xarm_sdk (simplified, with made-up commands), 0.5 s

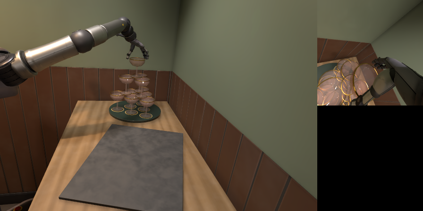R 664 -262 331, 0 2 -100, 96 -30 -1, 81, tips 13 -19 99, 18 98 99, 3 98 100, -11 98 97. Base. Camera -223 -1047 525, 77 52 -37, 59 -80 8
arm.set_servo_cartesian([663.7, -261.5, 331.4, -179.5, -0.9, 72.8])
arm.set_gripper_position(850)
arm.move_thumb(12.6, -18.6, 98.6)
arm.move_index(18.0, 97.8, 99.2)
arm.move_middle(2.9, 98.3, 100.1)
arm.move_ring(-10.8, 98.1, 97.5)
base.move(0.0, 0.0, 0.0)

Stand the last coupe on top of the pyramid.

arm.set_servo_cartesian([598.3, -316.7, 386.7, -180.1, 0.0, 72.3])
arm.move_thumb(12.6, -19.7, 97.7)
arm.move_index(17.9, 97.7, 98.5)
arm.move_middle(2.9, 98.4, 100.0)
arm.move_ring(-10.7, 98.2, 97.4)
